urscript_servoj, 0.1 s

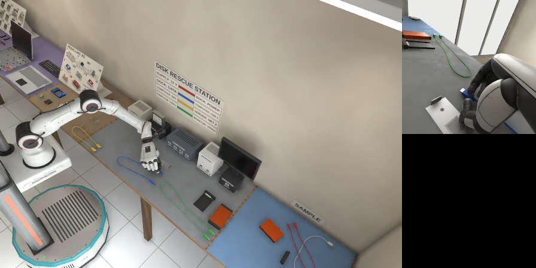R joints 18 60 82 138 -80 7, 592 -406 7, 9 -45 -89, -67 -69 28, 2, tips 25 50 154, 25 84 157, 9 62 105, -14 57 94, -30 55 85. Torso joints 564. Base. Camera -83 -1258 1550, 52 44 -73, 72 -69 11
servoj([0.3095, 1.0522, 1.4251, 2.4095, -1.4003, 0.1258])
rq_move(251)
set_thumb([0.025, 0.050, 0.154])
set_index([0.025, 0.084, 0.157])
set_middle([0.009, 0.062, 0.105])
set_ring([-0.014, 0.057, 0.094])
set_little([-0.030, 0.055, 0.085])
set_torso([0.564])
set_base([0.000, 0.000, 0.0000])

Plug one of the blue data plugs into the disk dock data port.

servoj([0.3113, 1.0560, 1.4226, 2.4110, -1.4087, 0.1279])
rq_move(250)
set_thumb([0.024, 0.050, 0.154])
set_index([0.024, 0.085, 0.157])
set_ring([-0.013, 0.057, 0.093])
set_base([0.000, 0.000, -0.0001])
